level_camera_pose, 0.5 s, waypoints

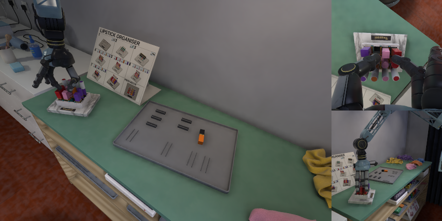R -423 467 672, -7 99 -13, -99 -6 12, 25, tips 0 -26 175, 30 108 170, 0 22 177, -30 95 175. Camera 581, 5 65 76, 100 -8 0
R394617418493599487401494512025t500500500i500500500m500500500r500500500

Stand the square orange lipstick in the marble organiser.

R408610413493599487401494512025t500501501i500511492m500501501r500522487
